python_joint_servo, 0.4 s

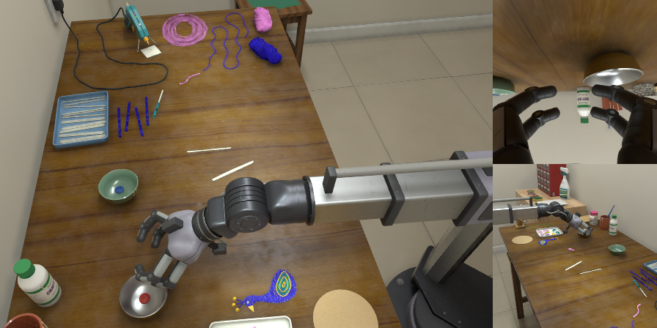R joints 49 108 108 0 -38 -90, 640 -667 811, 52 -59 -61, 75 67 0, 46, tips 18 -31 131, 18 31 131, -18 31 131, -18 -31 131. Torso joints 632. Camera 822 -301 1521, -52 -37 -77, -59 81 1
arm.servo_j([0.847, 0.108, 0.108, 0.002, -0.660, -1.578])
arm.gripper.move(0.046)
arm.move_thumb(0.018, -0.031, 0.131)
arm.move_index(0.018, 0.031, 0.131)
arm.move_middle(-0.018, 0.031, 0.131)
arm.move_ring(-0.018, -0.031, 0.131)
torso.move(0.632)

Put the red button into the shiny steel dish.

arm.servo_j([0.924, 0.100, 0.099, 0.006, -0.660, -1.577])
arm.gripper.move(0.047)
